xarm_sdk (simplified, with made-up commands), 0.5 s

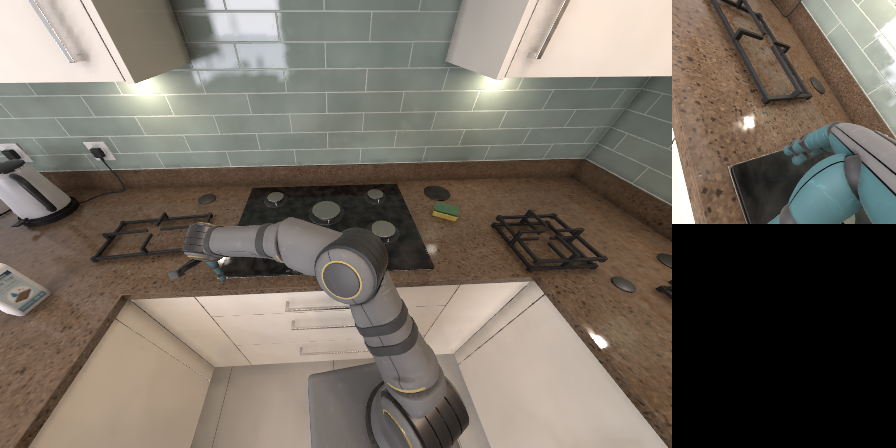R 454 409 102, -1 1 -100, 92 39 0, 81, tips 13 -11 103, 18 89 104, 3 90 105. Base. Head -9 43. Camera 22 145 620, 72 -12 -68, -16 -99 0
arm.set_servo_cartesian([454.1, 408.7, 102.0, -179.8, -0.5, 113.0])
arm.set_gripper_position(850)
arm.move_thumb(13.2, -10.7, 103.2)
arm.move_index(17.7, 89.3, 104.1)
arm.move_middle(3.4, 89.7, 105.2)
base.move(0.0, 0.0, 0.0)
head.move(-9.3, 43.0)

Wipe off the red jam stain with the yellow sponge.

arm.set_servo_cartesian([452.2, 409.2, 102.7, -179.8, -0.4, 113.0])
arm.move_thumb(13.2, -10.9, 103.4)
arm.move_index(17.7, 89.3, 104.4)
arm.move_middle(3.0, 90.5, 104.8)
base.move(6.6, -24.3, -5.0)
